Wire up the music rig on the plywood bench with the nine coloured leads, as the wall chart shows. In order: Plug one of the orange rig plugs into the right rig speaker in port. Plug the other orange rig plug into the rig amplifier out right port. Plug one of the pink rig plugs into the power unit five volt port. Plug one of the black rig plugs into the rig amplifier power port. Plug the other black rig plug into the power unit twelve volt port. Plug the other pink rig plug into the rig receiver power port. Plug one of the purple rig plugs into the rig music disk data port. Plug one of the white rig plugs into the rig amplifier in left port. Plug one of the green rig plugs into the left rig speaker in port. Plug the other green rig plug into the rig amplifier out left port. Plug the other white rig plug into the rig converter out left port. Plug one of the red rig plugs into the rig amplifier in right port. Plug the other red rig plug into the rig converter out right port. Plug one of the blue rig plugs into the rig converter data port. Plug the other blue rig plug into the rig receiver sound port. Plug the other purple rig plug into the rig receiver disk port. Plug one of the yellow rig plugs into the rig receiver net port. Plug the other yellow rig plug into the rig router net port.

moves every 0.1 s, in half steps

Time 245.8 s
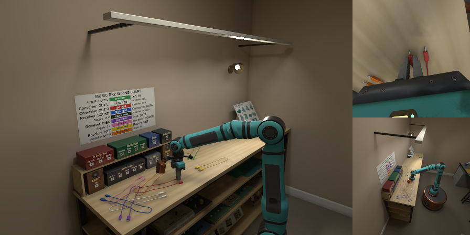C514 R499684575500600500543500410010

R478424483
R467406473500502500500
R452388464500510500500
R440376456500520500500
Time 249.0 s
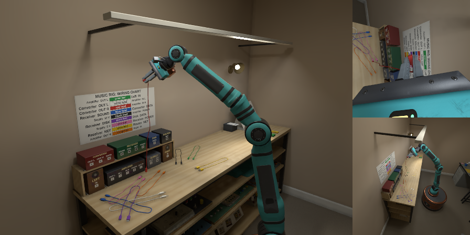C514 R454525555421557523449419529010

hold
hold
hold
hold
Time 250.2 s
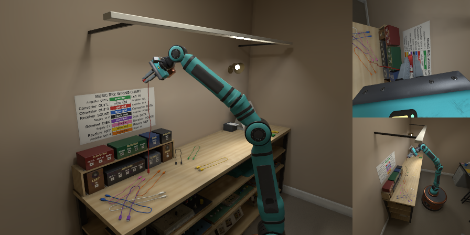C514 R454526555421557523449419529010

hold
hold
hold
hold
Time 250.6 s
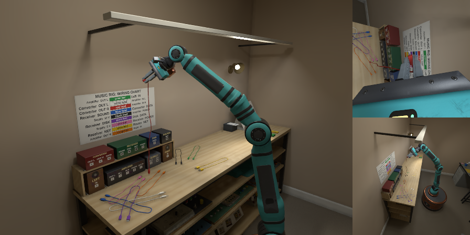C514 R454526555421557523449419529010

R505496502
R510498509502502499500
R519498520504502498500
R539500544507504497500
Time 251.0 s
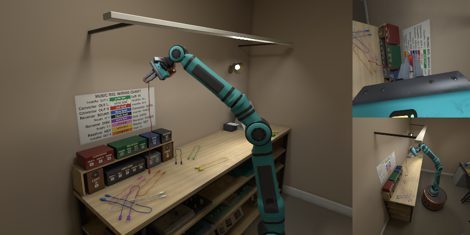C514 R456526557422558524449419528010

R561502570511506495500
R584502599515508494500
R602504620518512492500
R612506633519512489500
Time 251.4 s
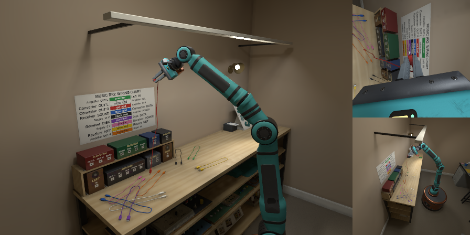C514 R469527573425558532447419524010

R616508637520514487500
R617508639521514482500
R618508638520514481500
R618508638517514479500
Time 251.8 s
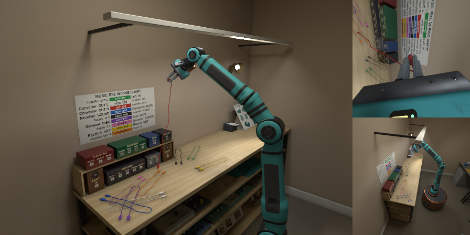C514 R488528595433561543441422519010

R618508638517514479500
R618508638517514478500
R618508637517514478500
R618508637515514478500
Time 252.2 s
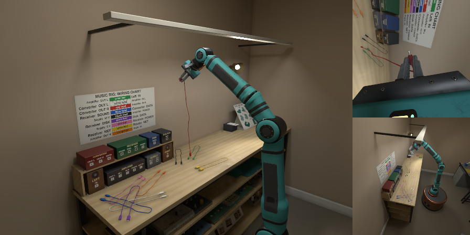C514 R507530618444564552433427517010

R618508637515514478500
R618508638512512477500
R618508637512512477500
R618508637513512479500
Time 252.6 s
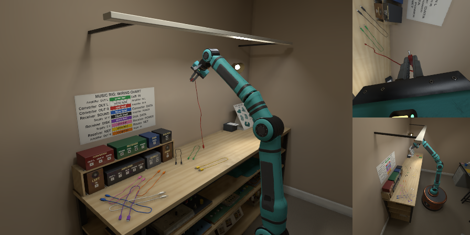C514 R527532640455566560426435517010

R618508637513512479500
R618506637514512483500
R618504637517512484500
R618504637520512487500
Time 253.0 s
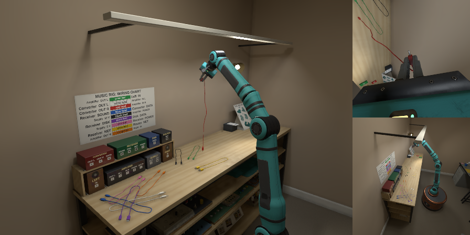C514 R546533663465565567421441517010

R617502635525510487500
R615504636525510487500
R615504636525512487500
R615502636525512487500
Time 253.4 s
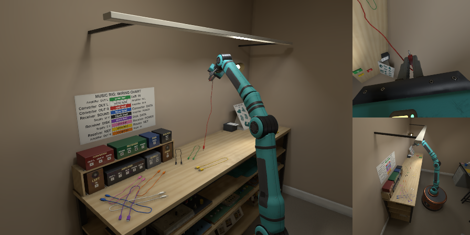C514 R565534685474558577418445514010

R615502636522512486500
R615502636520510485500
R614504634515510485500
R610506629513510486500
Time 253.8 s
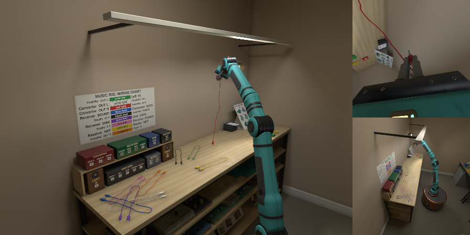C514 R584535707483552583414451513010

R604506621510510487500
R593506604508508488500
R579510588504508489500
R558524564
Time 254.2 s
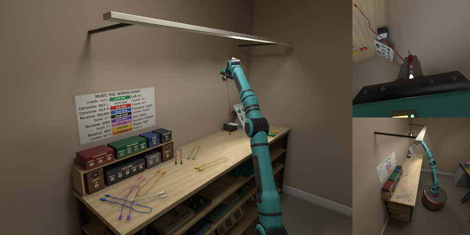C514 R598537723489550586412455515010

R540540542502504495500
R516564513501502497500
R499588487497500499500
R477610462494498502500
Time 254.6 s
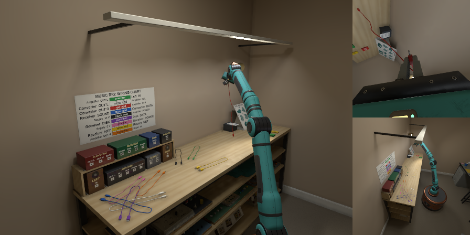C514 R602549728491551586411457516010

R460626443489496505500
R444632426483496505500
R433634411476496504500
R429636402467496503500
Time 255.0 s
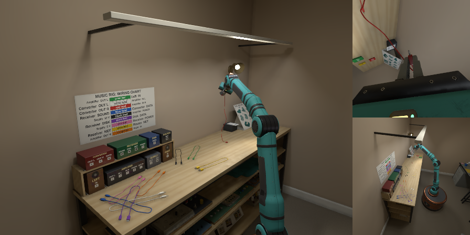C514 R594568719489557582412456518010

R427638396457496501500
R426640395447496499500
R426640393440496497500
R427638390434496494500
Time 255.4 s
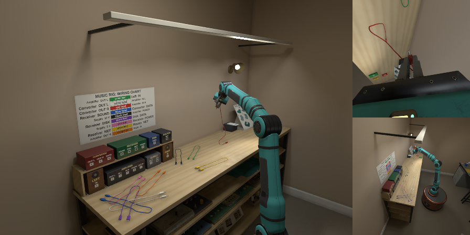C514 R582592702487576564412461527010

R428636387433496492500
R429634387434498489500
R429632387438498487500
R428632389444498487500
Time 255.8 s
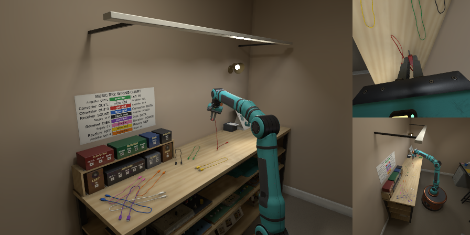C514 R568618682491595529410480538010

R429630391451498486500
R428630394458500488500
R426628395465500489500
R427628396475500491500
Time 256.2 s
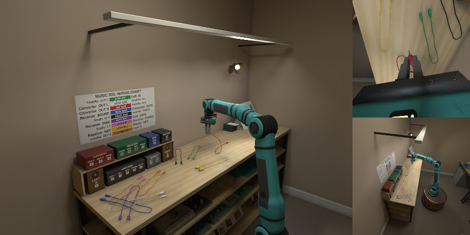C514 R557637667497600509409494541010

R426628399482500495500
R427628401489500496500
R428628403
R429628406
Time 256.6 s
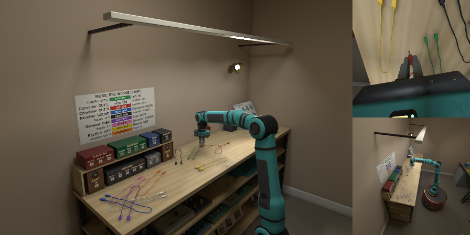C514 R543662650500600500409500541010

R434626413498500501500
R445614428
R459598446
R474570465
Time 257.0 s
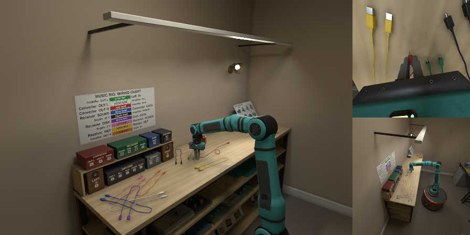C514 R535679639500600500409500541010

R487546480
R494522492
R498510496
hold
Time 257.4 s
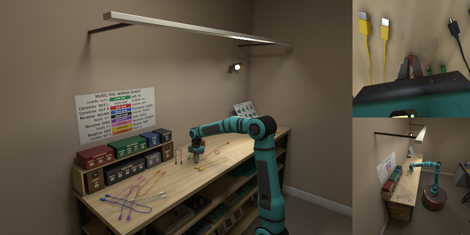C514 R533685637500600500409500541010

hold
R501498497
hold
hold
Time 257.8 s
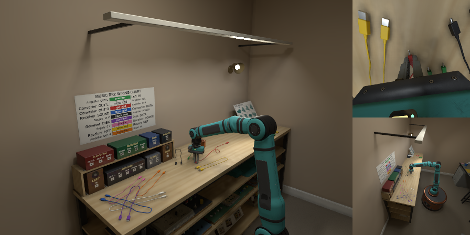C514 R533685637500600500409500541010

hold
hold
R498496496
hold
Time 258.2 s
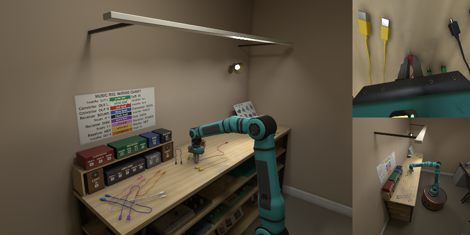C514 R533685637500600500409500541010

hold
hold
R501498497500500500515
hold
hold
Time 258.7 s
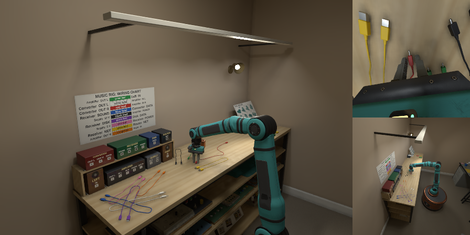C514 R533685637500600500409500541025

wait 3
R501494497
R502490495
R507480491500498500500
R510472483500494500503
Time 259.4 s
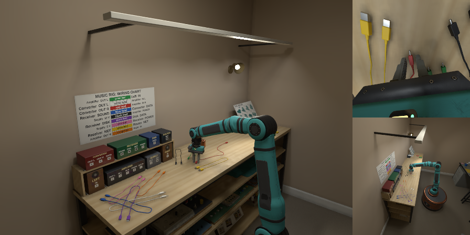C514 R533685637500600500409500541025

R507466471498482501500
R500466459494466502500
R484470444494442502500
R470478435494420501500
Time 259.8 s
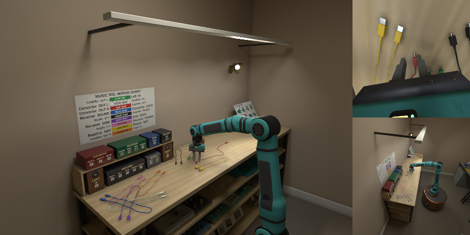C514 R534680632499600498404500530028

R457484429496404500500
R448488429498396501500
R442488431498392501500
R437488434498390501500
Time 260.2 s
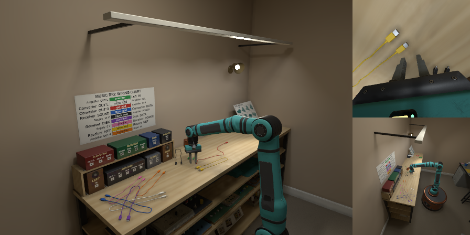C514 R525677620502600496405500468028

R433490440495390498500
R430490443493390494500
R425490447491390489500
R424490450491390484500
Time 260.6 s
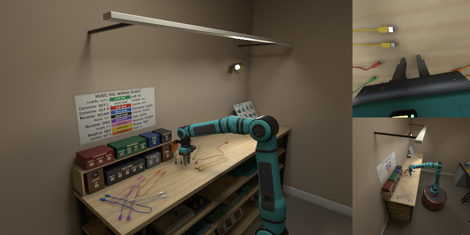C514 R513676610508600496443501418028

R422490455491390480500
R420488460494390476500
R418488466497390473500
R413488470502390469500
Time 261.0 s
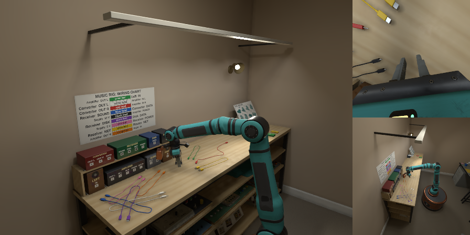C514 R500674604522598502503501400028

R407488477508390464500
R401488484515392465500
R396492490521394469500
R394498496522400475500
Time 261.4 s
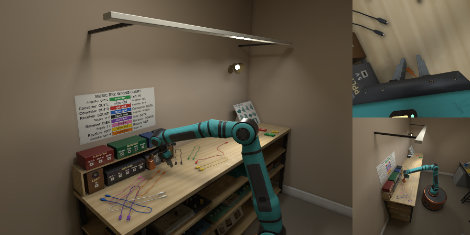C514 R484673601532591526562501421028

R401506503519416483500
R417512510513436490500
R439516515507460495500
R460514517504478498500
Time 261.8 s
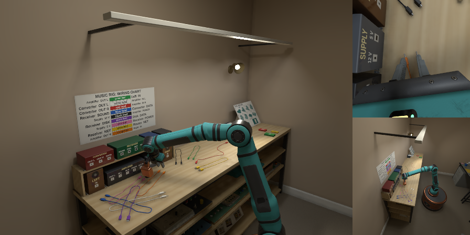C514 R469675603525585546588500453028

R476510515
R487506510
hold
hold
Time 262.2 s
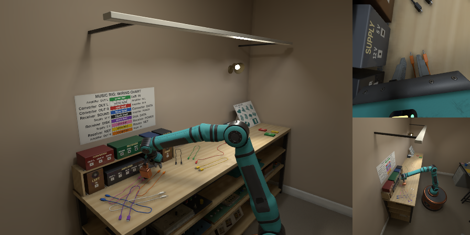C514 R465677604523585547590500457028

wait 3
R503498501
R503498503
hold
hold
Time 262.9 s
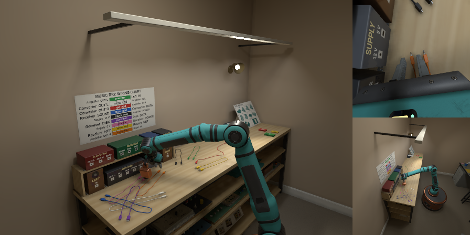C514 R466677605523585547590500456028

hold
R503502501
R503508501
R503522501
R503532501
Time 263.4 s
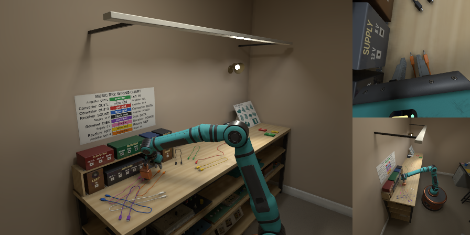C514 R466679605523585547590500456028

R503536501
R503532501
R503522501
R503512501
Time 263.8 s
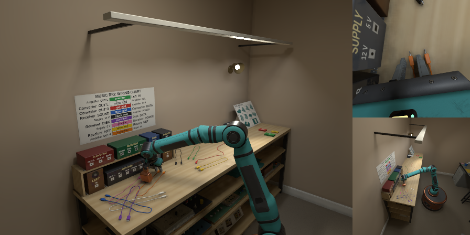C514 R466684605523585547590500456028

hold
hold
R500500500500500500472
hold
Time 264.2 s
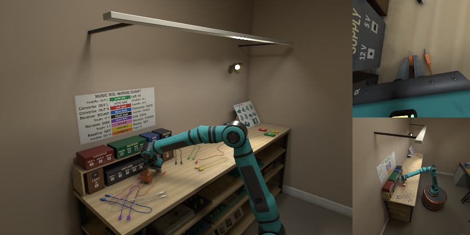C514 R466685605523585547590500456010

hold
R502498499
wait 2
R502494499
R502488499
R499472494
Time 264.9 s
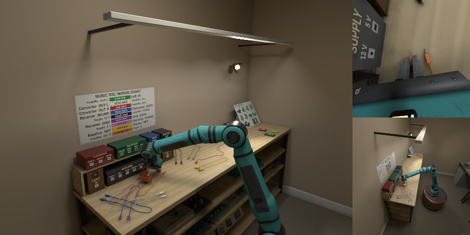C514 R466684605523585547590500456010

R496454486499500503500
R488434468495500504500
R478422449490502507500
R468410427482510510500
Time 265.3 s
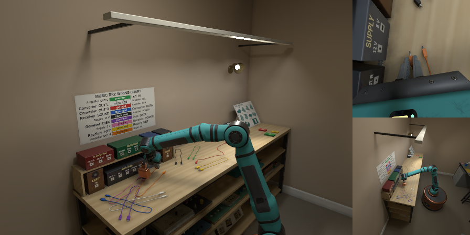C514 R463674599521587545590501456010

R461402410479520511500
R458396398475540517500
R458394392474560520500
R457394390474584526500
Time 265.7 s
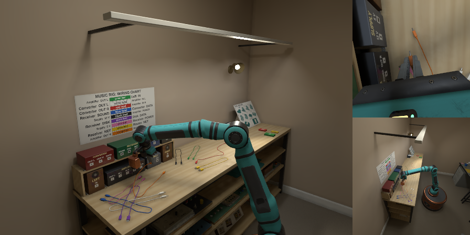C514 R456657583520594528577502436010

R454394389476600530500
R453392390480610535500
R452392392485614537500
R450390395488614538500
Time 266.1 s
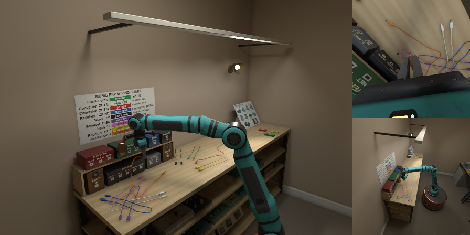C514 R447640565512599508525505403010

R449390396489616540500
R449386402489616540500
R454382413487616540500
R461372430482614545500
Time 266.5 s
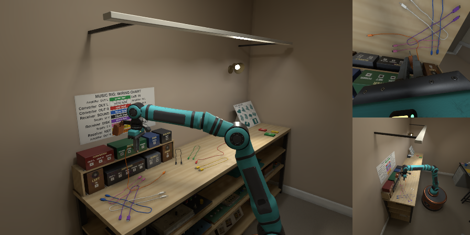C514 R438622550491600501459497409010

R471362447478612551500
R478352464473610558500
R485344476467608560500
R488340483456604560500
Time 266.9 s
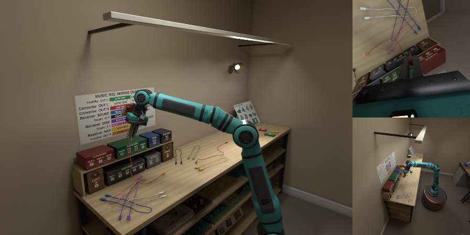C514 R434598544461592501419466452010

R492336486445598559500
R492334486433590557500
R494334485424582557500
R494332485419572554500
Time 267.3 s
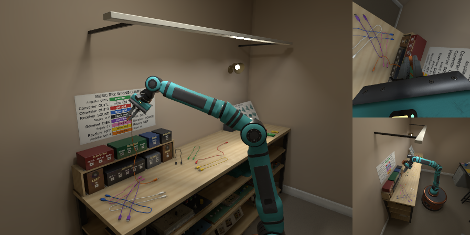C514 R432571541433574498426434514010

R498332486419562550500
R498334486427546542500
R501336487439532535500
R501340487458518524500
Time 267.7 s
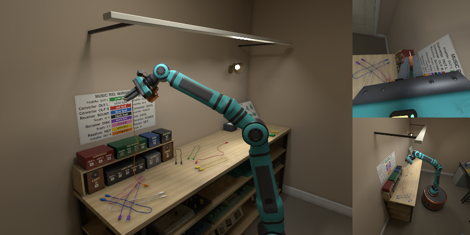C514 R431544539416554492452434558010

R501350487474510516500
R502370488
R502396490495500504500
R504428494
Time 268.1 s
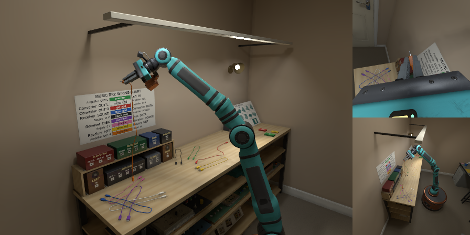C514 R431524537413549491457437564010

R505458496
R504480498
R504490500
hold
